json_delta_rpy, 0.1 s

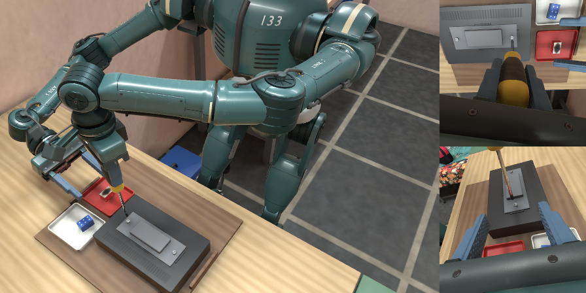R 530 -145 135, 0 93 -37, 100 0 -1, 66. L 528 -51 229, 1 0 -100, -27 -96 0, 29. Base. Camera 781 375 773, -58 -39 -72, -56 83 0

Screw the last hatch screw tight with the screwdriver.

{"left": {"position": {"x": 1.0, "y": 0.2, "z": -3.0}, "rotation": {"roll": 0.0, "pitch": 0.0, "yaw": -0.7}, "grip": 0.00}}
